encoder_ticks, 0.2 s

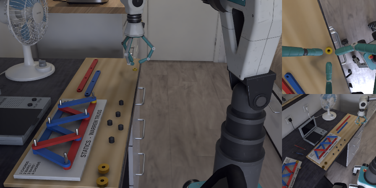R joints 107 110 -109 123 -99 84 78, 290 -459 24, 0 0 -100, -44 90 0, 31, tips 0 -22 168, 19 11 168, -19 11 167. Torso joints 254. Base. Camera 495 778 513, -16 -88 -44, -98 19 0
3267,3302,804,3452,925,3000,2936,31,0,-22,168,19,11,168,-19,11,167,254,0,0,2048

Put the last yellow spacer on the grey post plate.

3297,3305,770,3451,911,3001,2936,31,0,-22,168,18,11,168,-19,11,167,255,0,0,2048
